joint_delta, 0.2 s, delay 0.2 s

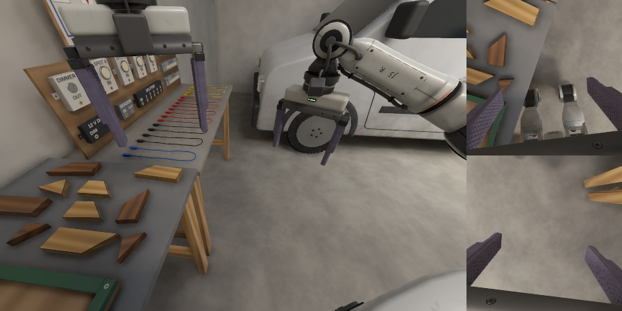R joints 94 62 -71 100 -84 112 -83, 439 -346 118, 0 0 -100, 85 53 0, 128. L joints 133 2 -105 65 134 -98 60, 442 -14 252, 0 0 -100, 0 -100 0, 128. Torso joints 272. Base. Head -21 38. Camera 152 -32 403, 73 -29 -62, -37 -93 0

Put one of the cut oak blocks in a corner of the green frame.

R500495499495498500500500 L499502500501499501499500 B503500515
